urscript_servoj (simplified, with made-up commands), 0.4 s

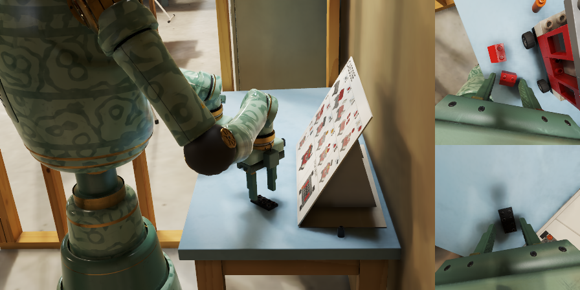R joints 24 31 -53 100 68 -106 -24, 357 -177 779, 0 0 -100, 96 30 0, 51. L joints 31 20 -70 94 59 -106 -48, 349 85 764, 10 7 -99, 54 -84 0, 50. Torso joints 399. Base. Camera -141 -1210 1440, 32 85 -42, 92 -39 -8
right: servoj([0.4170, 0.5452, -0.9175, 1.7470, 1.1842, -1.8544, -0.4194])
right: rq_move(138)
left: servoj([0.5486, 0.3503, -1.2219, 1.6483, 1.0244, -1.8499, -0.8351])
left: rq_move(139)
set_torso([0.399])
set_base([0.000, 0.000, 0.0000])

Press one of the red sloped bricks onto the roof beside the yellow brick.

left: servoj([0.5469, 0.3488, -1.2244, 1.6401, 1.0157, -1.8368, -0.8417])
set_base([0.000, 0.000, 0.0001])
